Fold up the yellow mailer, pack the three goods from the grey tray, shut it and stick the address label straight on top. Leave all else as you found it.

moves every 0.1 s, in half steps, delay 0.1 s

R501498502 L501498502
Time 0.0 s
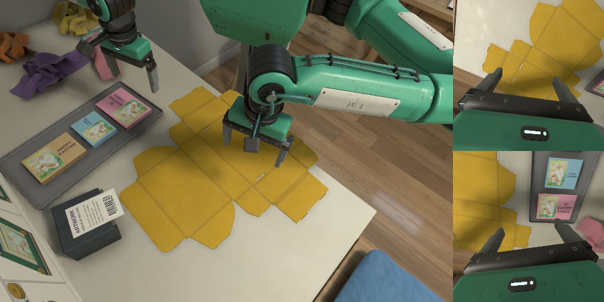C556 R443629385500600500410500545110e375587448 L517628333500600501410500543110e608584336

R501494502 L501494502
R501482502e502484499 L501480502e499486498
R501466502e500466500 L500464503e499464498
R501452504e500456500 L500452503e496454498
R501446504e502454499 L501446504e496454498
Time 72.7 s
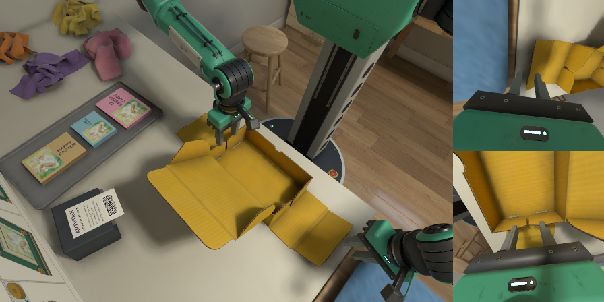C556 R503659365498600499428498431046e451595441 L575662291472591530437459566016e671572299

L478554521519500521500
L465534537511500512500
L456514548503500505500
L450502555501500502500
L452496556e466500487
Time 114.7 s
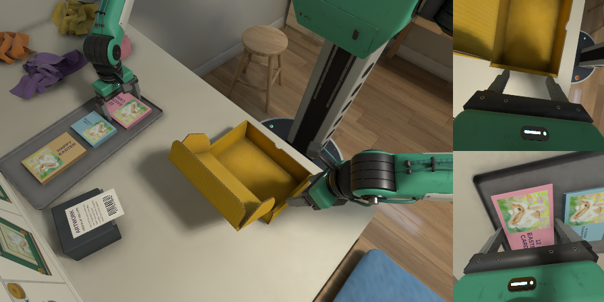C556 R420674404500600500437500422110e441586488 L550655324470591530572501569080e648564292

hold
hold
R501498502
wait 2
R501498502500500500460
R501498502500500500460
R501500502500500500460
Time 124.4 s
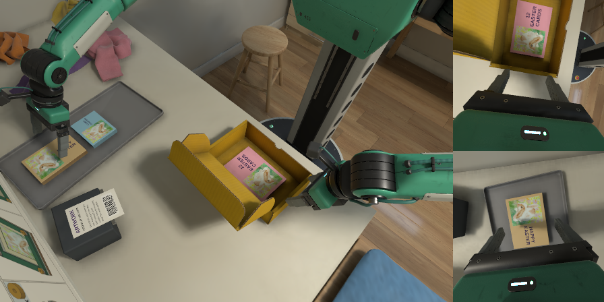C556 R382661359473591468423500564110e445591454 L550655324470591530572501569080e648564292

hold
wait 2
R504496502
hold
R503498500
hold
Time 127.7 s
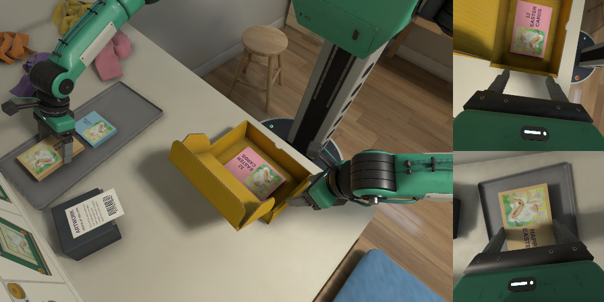C556 R383668358473591468423500564099e447596452 L550655324470591530572501569080e648564292

R517448507498494501500e487472526
R542404514498484501500e474452557
R577416529500470500500e477462578
R611460539500458497500e485484586
R626484543499454498500e490494583
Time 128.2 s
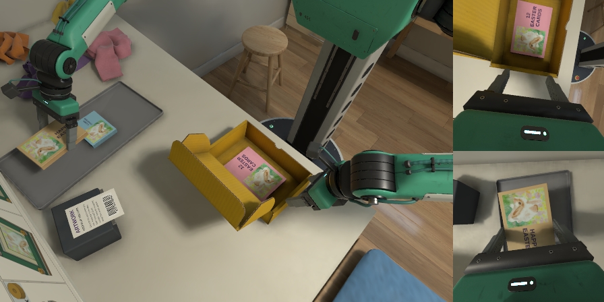C556 R392655360476590464416499554099e442588465 L550655324470591530572501569080e648564292

R628490542500452500500e496496574
R629494544502452499500e500498566
R630492545500450497500e502496558
R630492545499450498500
R630492545500452500500
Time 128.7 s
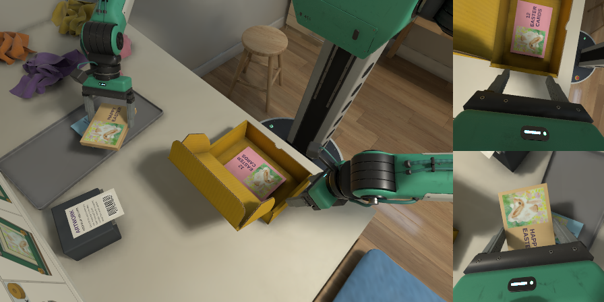C556 R427652372495590458401499512099e441586486 L550655324470591530572501569080e648564292

R630492545502452499500
R630492545502450499500
R631492547500450500500e503496522
R631492547500450500500e502494516
R630490545500452497500e501498504
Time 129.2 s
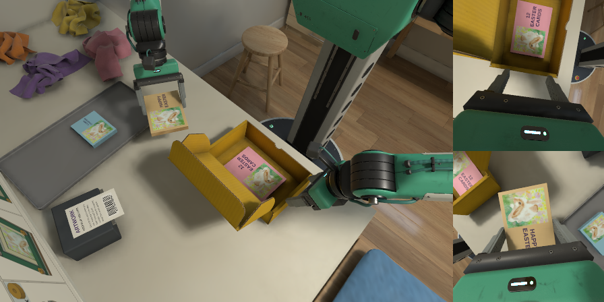C556 R462650384513591460406499466099e443586497 L550655324470591530572501569080e648564292

R628492539500454497500
R624494506500460500500
R618496466500470500500
R599498428502484499500e496524376
R578498403e504518363
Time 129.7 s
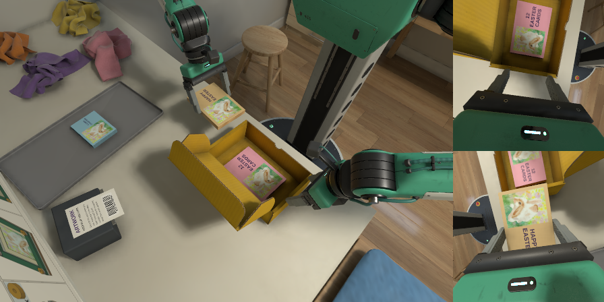C556 R498649385528591469426499432099e442589480 L550655324470591529572501569080e648564292

R570498394e514516360
R568498396e524518368
R570500394497500500500e534516371
R563508402
R542536434
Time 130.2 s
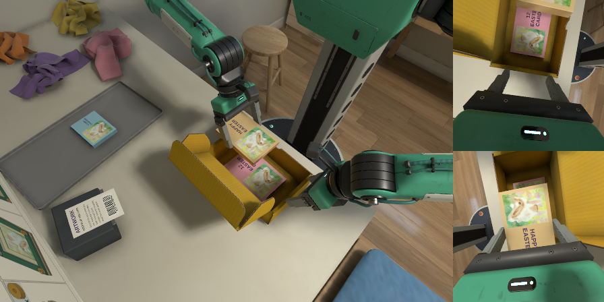C556 R516650358529591470427500432099e447593450 L550655324470591530572501569080e648564292

R520566469
R504580492
R497574502
R498554504
R500532503
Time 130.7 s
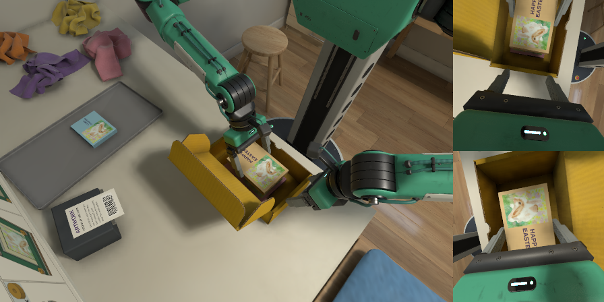C556 R522666348529591469427500432099e454603441 L550655324470591530572501569080e648564292

R500514503
hold
hold
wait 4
R498498504
hold
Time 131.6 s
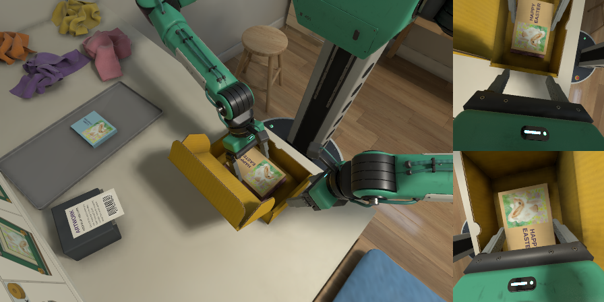C556 R521671348529591469427500432099e454606441 L550655324470591530572501569080e648564292

R500496503
hold
R501498502500500500510
R501498502500500500509
R500498503
